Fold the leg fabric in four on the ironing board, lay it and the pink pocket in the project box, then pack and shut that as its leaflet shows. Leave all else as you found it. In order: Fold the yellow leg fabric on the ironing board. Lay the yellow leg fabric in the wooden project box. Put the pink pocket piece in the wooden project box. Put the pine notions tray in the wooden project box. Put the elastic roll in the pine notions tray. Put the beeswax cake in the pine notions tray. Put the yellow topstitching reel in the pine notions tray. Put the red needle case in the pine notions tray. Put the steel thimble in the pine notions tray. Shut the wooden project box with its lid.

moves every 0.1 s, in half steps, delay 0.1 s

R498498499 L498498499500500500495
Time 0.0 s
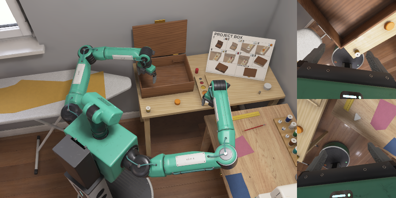C554 R584849480499600500579501439110e582807387 L490858547499600500579501438110e399816562

R487498508 L492498490
R469502523500500500494 L482498473500500500484
R445504540 L472500453
R428504554500500500490 L463500435501500498489
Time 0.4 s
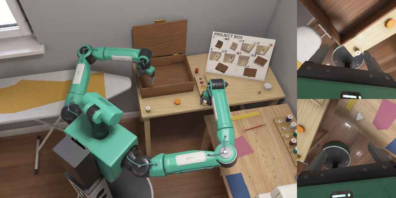C554 R579849484499600500579501439110e582807392 L487858542499600500579501438094e397816562

R417506562e489486571 L456498423
R412508565501500498494e485484577 L453498418498500499491
R412508565e482486578 L454498419
R414508567500500500496e478490583 L458500424500498500496
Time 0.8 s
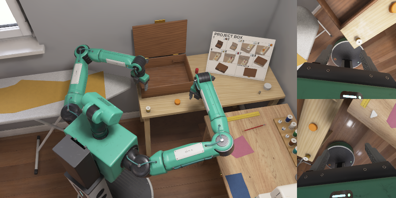C554 R562851498500600500579500439096e579803406 L478858526500600500579500438074e393815563

R416506568e475490585 L468500438
R414506567500500500496e469490586 L476500454
R412508565 L485498472
R412508565502500501496
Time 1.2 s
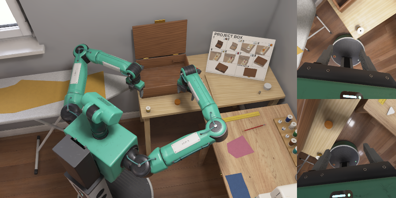C554 R544853512500600499579500439088e573801424 L472858516500600501579500439070e393814562

R414508567
R414508567501500498495
R414508567501500498500e446496584
R414506567500500500496e441496581
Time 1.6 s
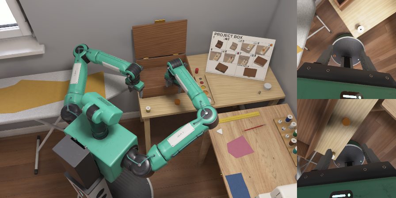C554 R526855527500600500579500439079e563801441 L472858516500600500579500439070e393814562

R415506565
R415508565502500501497
R417508562
R423508558
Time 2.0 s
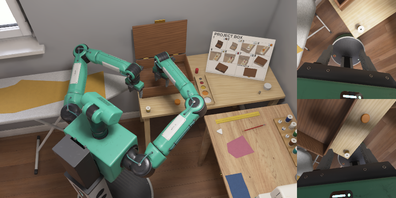C554 R509857541500600499579500439072e550802457 L472858516500600500579500439070e392814562

R434504549501500498500
R451504534
R473502518
R491500506502500501497
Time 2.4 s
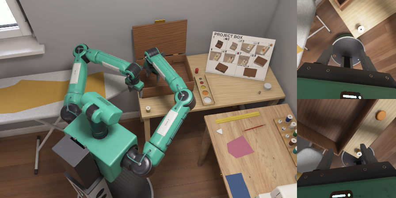C554 R498858549500600499579499439072e540803466 L472858517500600500579500439070e392814562

R500498500502500501497
hold
R501498496
hold
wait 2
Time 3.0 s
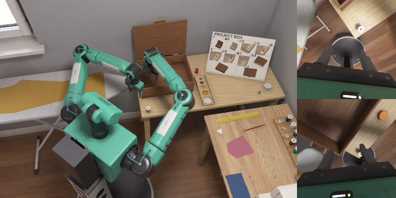C554 R498858549500600500579500439069e540803466 L472858516500600500579500439070e392814562

hold
hold
R501496496 L499498494
L500496493
R501496496
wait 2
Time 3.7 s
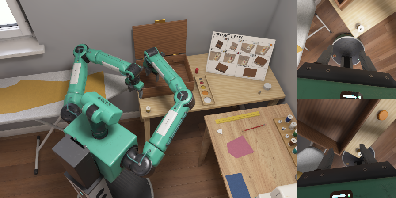C554 R498858549500600500579500439069e540803466 L472858516500600500579500439070e393813562

B500500501
B499503507
B498509517
R497498498 B496516528
B495522539
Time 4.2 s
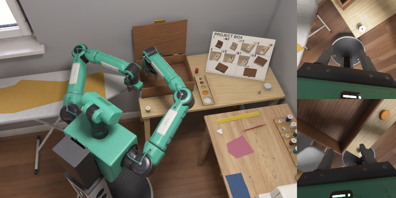C554 R492858552500600500581500441069e535803472 L467858518500600501581501441070e383813562

B493527550
B492532559
B490536567
B489539573
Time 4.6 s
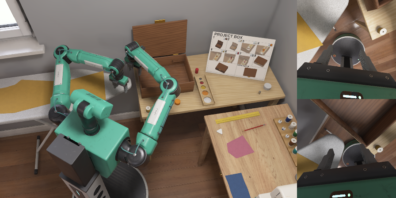C554 R458858565500600500589500454069e511803494 L439858528500600500589500454070e347813558

B488541578
B488542581
B488543582
B488543582
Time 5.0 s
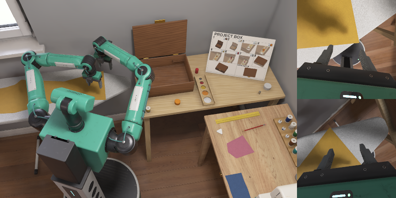C554 R406858575500600500597500476069e473803518 L395858534500600500597500476070e298813542

B488542579
B489540575
B490537569
B491533562
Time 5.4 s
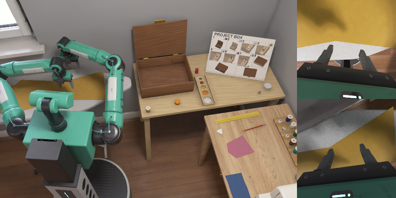C554 R353858572500600500600500498069e432803532 L352858530500600500600500498070e256813517

B492528554
B494523544
B496517533
B498511521
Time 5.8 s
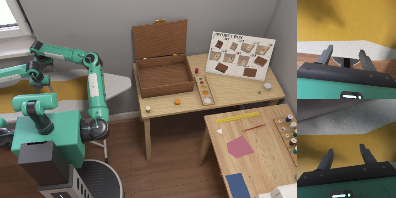C554 R319858564500600500599500513069e407803535 L325858522500600500599500513070e235813498

L504500501
hold
hold
hold
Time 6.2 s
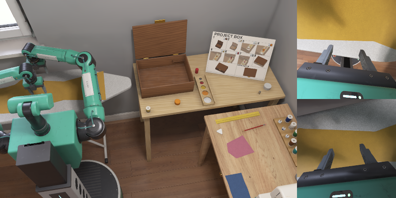C554 R314858563500600500599500515069e404803536 L321858521500600500599500515070e232813496

hold
hold
hold
hold
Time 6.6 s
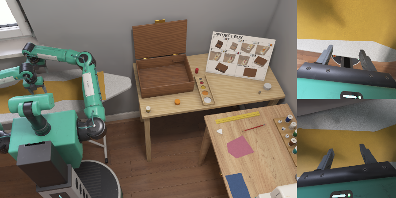C554 R314858562500600500599500515069e404803536 L320858521500600500599500515070e232813495

R504500498 L503500500
R501516498 L501518498
R500538500 L503540500
R500564500 L504566501
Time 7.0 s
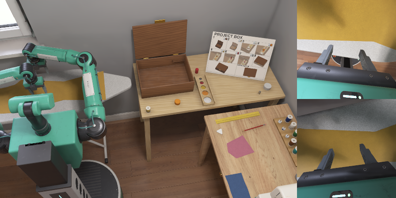C554 R314860563500600500599500515069e404805536 L320861521500600500599500515070e232816496

R500578500 L503582502
R500584500 L504588501
R500580500 L504582501
R500560497 L504560501500502500500
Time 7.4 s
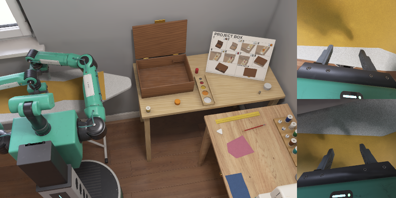C554 R314877563500600500599500515069e403814538 L321878522500600500599500515070e232826497

R501540498 L503530500
R501520498 L504508498
R501510498 L502502497
hold
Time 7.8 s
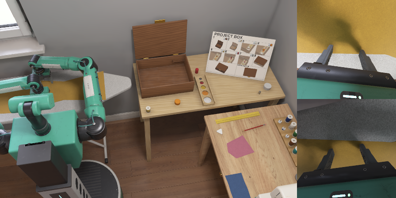C554 R313885563500600500599500515069e403817539 L321884522500600500599500514070e232828498

hold
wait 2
R501502498 L501502498
R501504498 L501504498
L501506498
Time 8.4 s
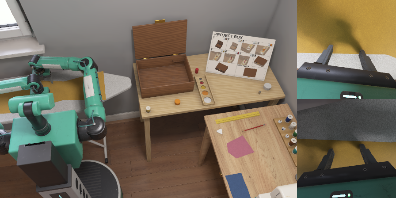C554 R313885563500600500599500515068e403817539 L321885522500600500599500514070e232829498

hold
hold
hold
L503500500
L503502500
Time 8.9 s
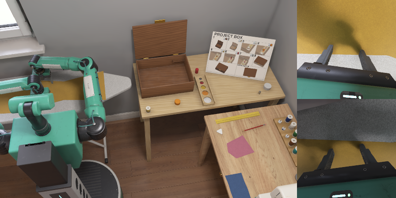C554 R313885563500600500599500515068e403817539 L321885522500600500599500514070e232829498

L501504498
R501502498 L501506498
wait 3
R501504498 L501504498
R502504497500500500490 L501504498500500500490
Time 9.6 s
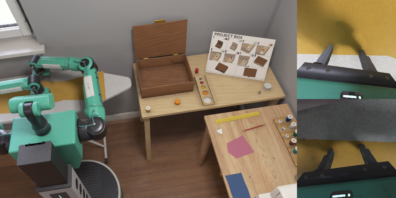C554 R313885563500600500599500515068e403817539 L321886522500600500599500514070e232829498

R502504497500500500490 L501504498500500500490
R502504497501500498490 L502504497500500500490
R501502498501500498490 L501504498500500500490
R503504500500500500490 L501504498500500500490
